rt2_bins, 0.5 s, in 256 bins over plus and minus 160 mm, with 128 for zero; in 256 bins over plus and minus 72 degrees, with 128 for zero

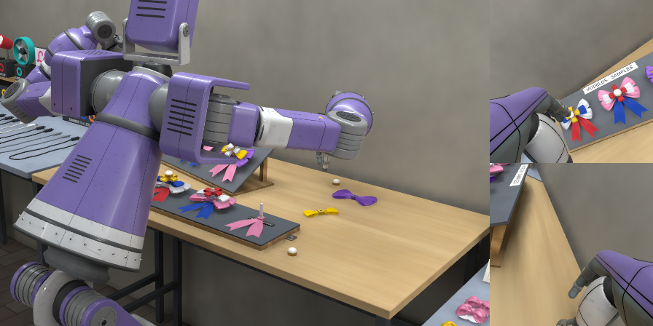R 651 -114 77, -1 1 -100, 66 75 0, 20, tips 15 23 124, 15 71 125, 6 43 74, -10 40 66. L 388 381 249, 0 0 -100, -100 0 0, 96, tips 15 12 123, 21 -106 124, 4 -106 125, -13 -107 122. Base. Camera -947 -1074 690, 75 58 -32, 62 -78 3

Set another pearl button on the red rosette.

0 180 111 108 128 128 99 203 128 128 128 128 128 128 128 128 128 128 128 128 128 128 128 128 128 128 0 128 128 128 128 128 128 128 128 128 128 128 128 128 128 128
